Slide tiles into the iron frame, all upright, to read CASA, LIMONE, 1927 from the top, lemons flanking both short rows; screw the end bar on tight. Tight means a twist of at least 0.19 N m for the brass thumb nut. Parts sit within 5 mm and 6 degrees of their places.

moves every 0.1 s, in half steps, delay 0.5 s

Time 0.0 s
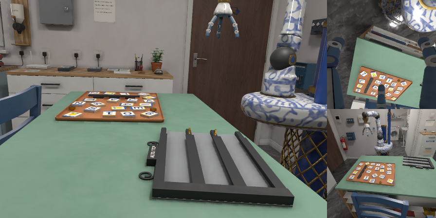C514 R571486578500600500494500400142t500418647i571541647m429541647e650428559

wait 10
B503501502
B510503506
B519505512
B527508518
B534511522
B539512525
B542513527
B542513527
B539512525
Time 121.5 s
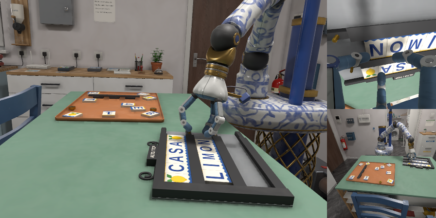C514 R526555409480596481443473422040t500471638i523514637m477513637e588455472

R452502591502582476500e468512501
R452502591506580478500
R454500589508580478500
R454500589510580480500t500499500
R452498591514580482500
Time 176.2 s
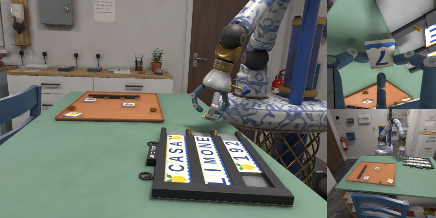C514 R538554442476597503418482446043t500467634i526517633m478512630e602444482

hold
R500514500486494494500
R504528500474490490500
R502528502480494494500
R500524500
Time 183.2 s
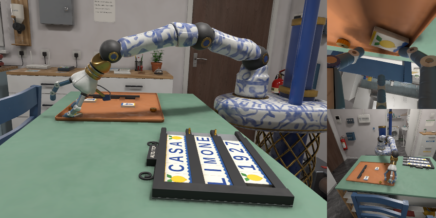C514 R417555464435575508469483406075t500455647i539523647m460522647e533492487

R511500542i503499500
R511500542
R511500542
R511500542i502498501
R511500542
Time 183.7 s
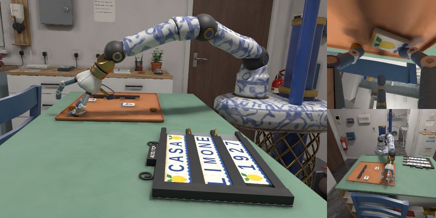C514 R419556473435575507469482406075t500455647i538523646m460522647e536484488

R511500542
R509500542
R509500542
R511500542
R511500542
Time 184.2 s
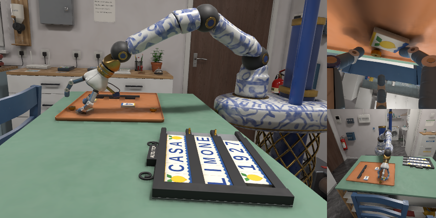C514 R422556484434575507469482406075t500455647i540523646m460522647e537476492

R511502542
R511500540
R507500530
R504498516
R500492504
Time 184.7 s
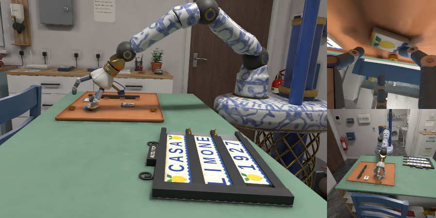C514 R425556496435575507469483406075t500455647i540522647m460522647e538469498

R500484500i501500500
R500474500i500501500
R500470502i499501500e510486498
R500478504e508492498
hold
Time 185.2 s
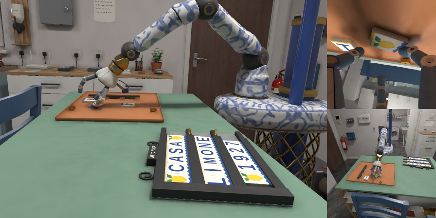C514 R428556505435575508469483407075t500455647i540522647m460522647e538465503

hold
hold
R502506496486508492500t500503498i497499498m503499498
R504512496468520483500t500505496i495498496m505498496
R504508496452532473500i495498495m504498495
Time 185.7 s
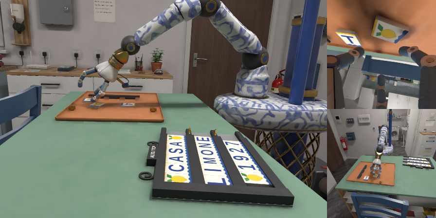C514 R428550505435575508469483406075t500455647i540522647m460522647e539463503

R506504494443540465500t500505494i496498494m504498494
R508504494441546459500t500505497i497498499m503498499
R508506492441548455500t500513496i485491495m516491495
R506510492445548451500t500502498i499499499m501499499
R506514494451548449500t500507498i489493495m511493495
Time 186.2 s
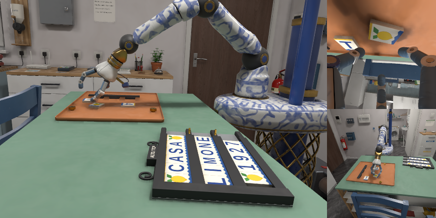C514 R428551505440580504461475411070t500457645i537521645m463521645e538463507

R504514496463540455500t500493501i506504499m493504499
R504512496475528468500t500499501i499500499m501500499
R504508498486516482500t500495500i507504501m493504501
R502502500494504492500
hold
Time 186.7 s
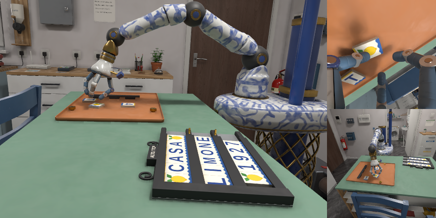C514 R431553502467592480422461451048t500468640i528516640m473516640e528472520

hold
R498516502
R498530502
R498532502
R500524502t500502498i498499497m502499497
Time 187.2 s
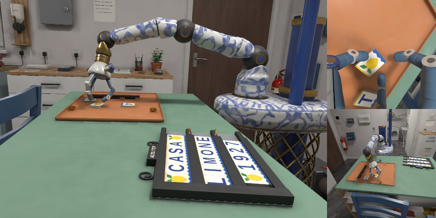C514 R433556501488592463403481483054t500464639i530517639m470517638e521487526

R500516500t500506494i496498494m504498494
R500510498
R498508498t500502498i496498496m499500500
R498504498t500498503i500500501m501498500
R498504498t500500503i497498500m504496500
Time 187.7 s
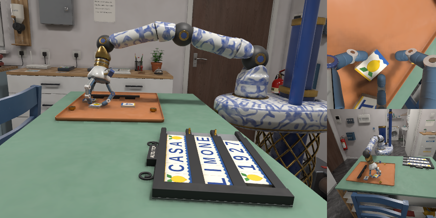C514 R432561501489592463403481483057t500463639i532518639m469518639e520490526

R498504498t500502502i497498500m505496499
R500496498t500503500i495497497m506496497
R502484496t500505497i496498497m506496496
R520464484502492502500m505495496
R544448473504482502500
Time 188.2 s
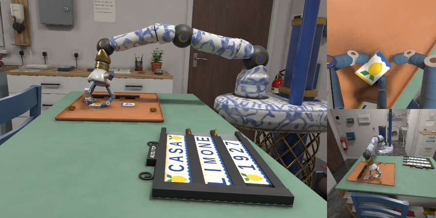C514 R432564501488592463403481483049t500467634i527516633m471518634e520492526

R571460457508472502500m503494498
R591478444510462502500
R599492438512458500500
R601498438510458498500e547440457
R601500438508458498500
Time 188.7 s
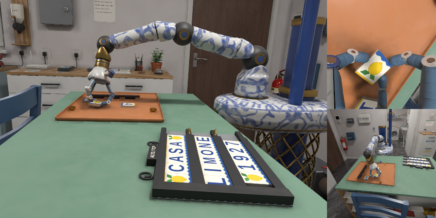C514 R434560499489592463404481480044t500467635i522513631m474518633e521487525

R599498438508458498500
R597498438508458498500
R599500438506458496500
R599500438504458496500
R601500438504458496500
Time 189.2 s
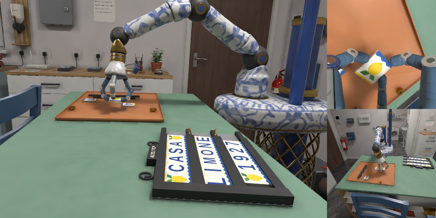C514 R455554486497595468415481452044t500467634i522513631m474517633e534464516

R599500438504458496500
R597498438502458494500
R599498438500458494500
R597498438500458494500
R597498438498458492500
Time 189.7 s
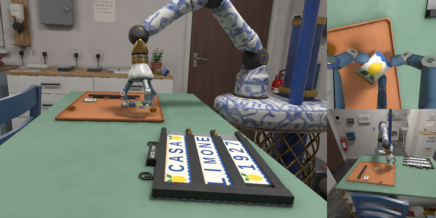C514 R486555468510597476443485419044t500467634i522513631m474517633e545453508

R597498440498458492500
R597498440496460492500
R597498440494460492500
R599498438494458490500e519508466
R595500440494462490500
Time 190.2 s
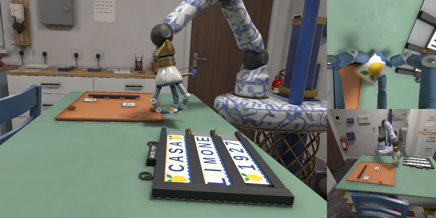C514 R511555453520596483475488404044t500467634i522513631m474517633e554449502

R575506451494470492500m502494498
R553508467494478494500
R528506485496488496500
hold
R500498500
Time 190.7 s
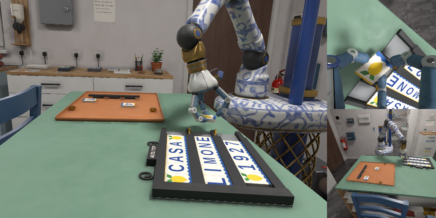C514 R541554434533594491518485403044t500467634i522513631m474517633e559449494

hold
R500502500500500502500
R498518502500500508500
R496532502500500512500
R498532502500500508500
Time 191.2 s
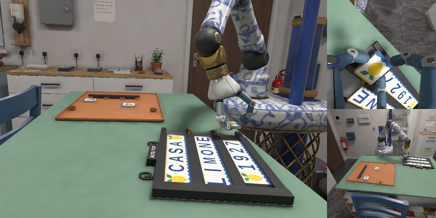C514 R554556427539592495534481408045t500467634i522513631m472516633e561452490

R500526502
R500518502
R500512500t500503499m503496499
R498504500t500501500m501498500
R498500500500500502500t500500501m499500501
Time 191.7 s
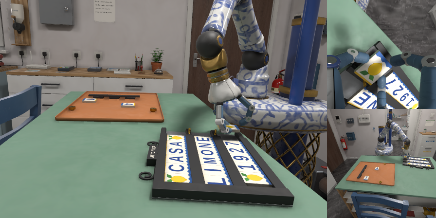C514 R553560427534594494534482408045t500467634i522513631m472516633e561452489

R498494500496498504500t500499502i501501500m497500502
R498490500492498506500t500499501i502501500m496500503
R498486502488494510500t500498503i503502500m497500504
R502486502484492514500t500496505i507504507m495502507
R504490504480492516500t500496505i509505510m497502505
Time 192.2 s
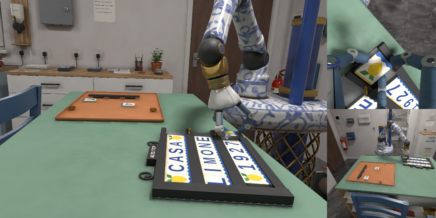C514 R553564427533594494535482408044t500467634i522513631m473517633e560454487

R502492502482492514500t500496504i508504509
R500494488490494508500t500497502i505503504
R499498470t500499500
R497500452
R495498442t500503498
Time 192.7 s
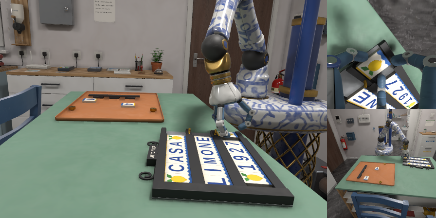C514 R553561427526596487541477412052t500464638i525515632m468518638e563449492

R497498446t500503498
R497498458t500503498
R498500478
R498500492
hold
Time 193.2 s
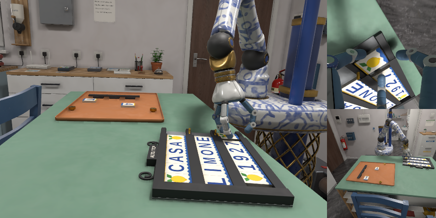C514 R553560421520596479546472415063t500460642i533519640m466520641e564448491

hold
R500486500t500502500
R500472500500500502500
R502470498510500512500t500502501
R502478498522500520500t500499501
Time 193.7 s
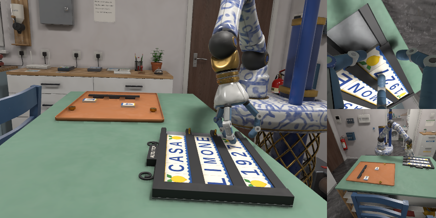C514 R552560412520596480546472415062t500461640i534520640m466520641e564452486

R504482496528500526500
R502482498528500526500
R502488500518500516500
R500496500508500508500
hold
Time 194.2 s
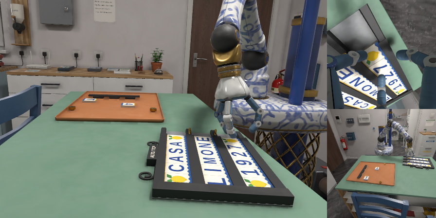C514 R552556412517597482546476415061t500463640i534520640m466520641e567450486

hold
hold
hold
hold
R502500500
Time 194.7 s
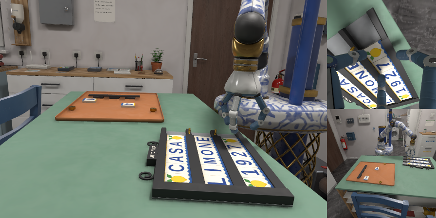C514 R552552412500600499548499412062t500461641i534520640m466520641e576451480

hold
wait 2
Rt500498502i502501502m498501501
Rt500488506i511506506m490506505
Rt500472508i523513508m479512507
Rt500464505i530517505m469517505
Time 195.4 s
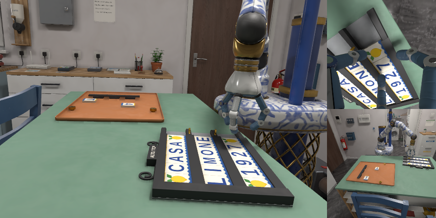C514 R552552412499600500548500412062t500461641i534520640m466520641e577451480

Rt500470500i527516500m472516501
Rt500483498i517510498
Rt500492498m492505498
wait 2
R486500520500514498500t500507500i497498500m503498500
R467500543500530498500t500514500i492495500m508495500
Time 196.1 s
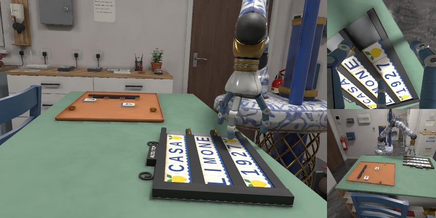C514 R552552412499600500548500412131t500425648i563536648m437536648e577451480

R449500567498546500500i490494500m510494500e499474530
R437498583498560500500t500509500i490494500m510494500
R434498589500566500500t500506500i490494500m510494500
R430498591500566500500t500505500i490494500m510494500
R432498591500564498500t500505500i490494500m510494500
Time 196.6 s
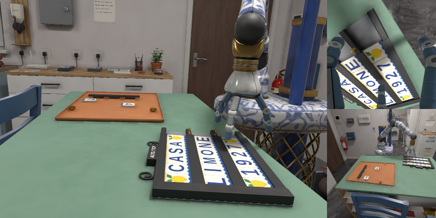C514 R551552413500600500545500410142t500419647i570541647m430541647e576451480

R430500593500566498500t500505500i490494500m510494500
R430500591500568500500t500507500i490494500m510494500
R432500589500566500500t500508500i490494500m510494500
R432498591500566498500t500508500i490494500m510494500
R430498591500564498500t500508500i495497500m504498500
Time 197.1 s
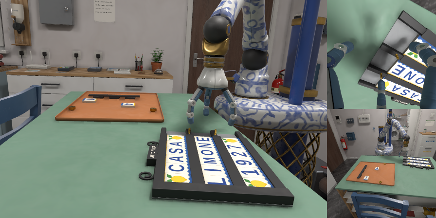C514 R536552433500600499497499400115t500434647i556533647m444532647e574444490

R430500593500566498500t500508500i496498500m505498500
R430500591500566498500t500508500i496498500m504498500
R432498589500564498500t500507500i499500500m501500500
R430498591500566498500t500509498i487493497m512493497e468514507
R432500591500566498500t500502500i499499500m501499500
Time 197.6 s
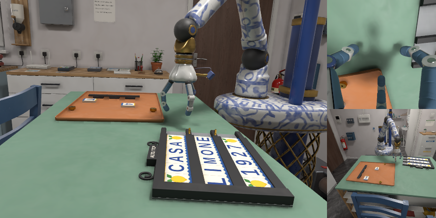C514 R515552460500600497433498425083t500445647i540523647m460523647e569441499

R430500591500566498500t500503500i497498500m503498500
R430500591500564500500i504502501m496502501
R430498591500566498500t500502500
R430498591500566498500
R432500591500566498500
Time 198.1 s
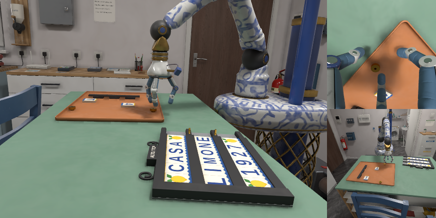C514 R495552485501600496402500480066t500457647i535520646m465520647e561444503

R430500593500566498500
R430500593500566498500
R430502591500566498500
R432500589500566498500
R430500593500566498500
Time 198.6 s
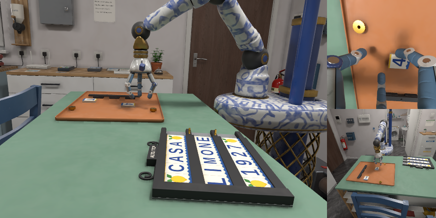C514 R476552510501600495409503542063t500460647i534519646m466519646e547451508

R432504589498562498500
R445514573498552500500
R461522551500536500500
R480516526500520500500
R492506508500506502500
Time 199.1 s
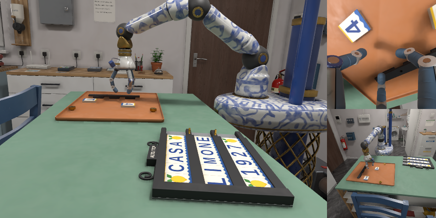C514 R457552535502600494453506588063t500460646i534519646m466520646e531467518

hold
hold
hold
hold
hold
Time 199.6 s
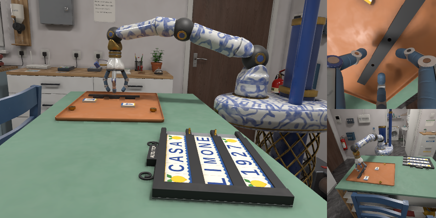C514 R444555552502600493493507599063t500460646i534519646m466520646e521485533

R500498498
hold
hold
hold
R498514502
R498530502
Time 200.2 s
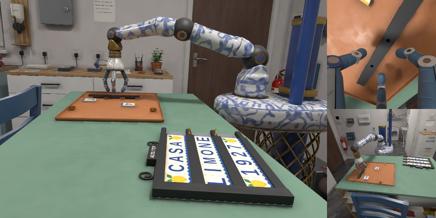C514 R444555552501600493492507599063t500460646i534519646m466520646e521484533

R498530502
R500522500t500503500i498499500m502499500
R500512500t500508500i493496500m507496500
Rt500512500i490494500m510494500
Rt500512500i490494500m510494500
Rt500512500i490494500m510494500
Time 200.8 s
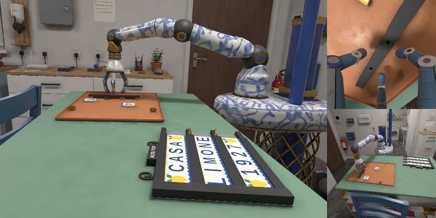C514 R444558552501600493492507599063t500460646i534519646m466520646e521486533

Rt500509500i490494500m510494500
Rt500498500i490494500m510494500
Rt500508497i493496497m507496497
Rt500522490i481487487m519487487
Rt500535481i471481475m529481475
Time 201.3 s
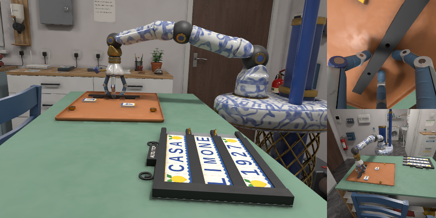C514 R443561552501600493492507599043t500471647i526515647m474515647e520487533

R500498500t500537478i472479475m528479475
R500488500t500538477i480478481m520478481
R502476496i483477483m516477483
R516456478t500536479i484476483
R533444457m515476482e527434446
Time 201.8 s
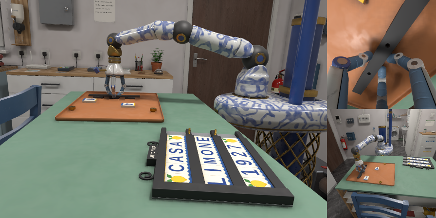C514 R443561552501600493492507599025t500473647i514510645m486511645e520487533

R551442429500502500500i477480477m523480477e541418423
R566452409
R574472399500502498500
R574488399500502498500t500535480
R574494401500504498500
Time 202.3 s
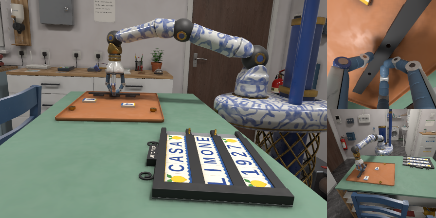C514 R445557550500600493492507599017t500475647i505510642m494511641e522483531

R574494401
R574496401500502498500
R572496401500502498500
R572494401500502498500e565474455
R572494401500502498500
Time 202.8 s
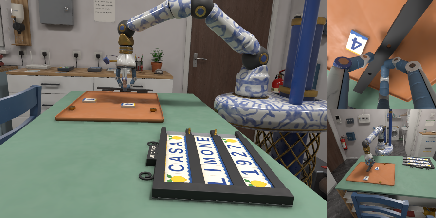C514 R461549527500600493494507600017t500476646i505511642m495511641e537462510

R572496403500504498500
R572496403
R570496403498502500500
R570496403498502500500
R572496403500504498500
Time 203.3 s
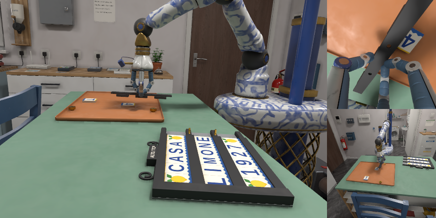C514 R482548499500600493497507600017t500476646i505511642m495511641e555451496

R570496405
R570496403500502500500
R572496401498502500500e551506469
R572502403498502498500
R568510407500504500500
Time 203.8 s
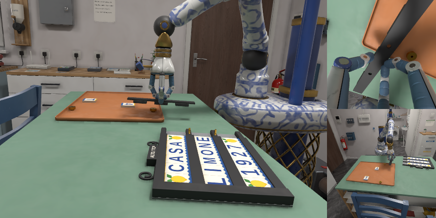C514 R502549472499600493500507600017t500476646i505512642m495512641e572446489

R555520423
R539524447
R518516474
R506502494
hold
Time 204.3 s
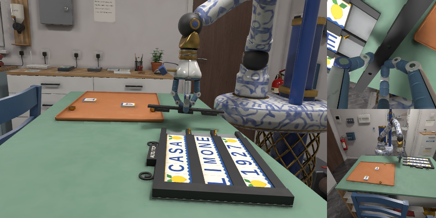C514 R521549445500600493502507600017t500476646i505512642m495512641e586447480

R500496502498500500500
hold
R498496498
R498498486500500496500
R496500474502498492500
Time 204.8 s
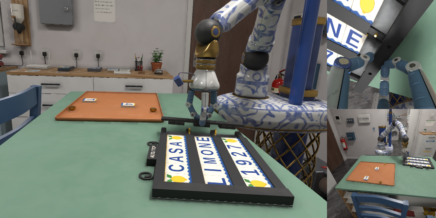C514 R531554433499600494504506600017t500476646i505512642m495512641e591451475

R497502472
R500502476
R500500484
R500500492
R500502498
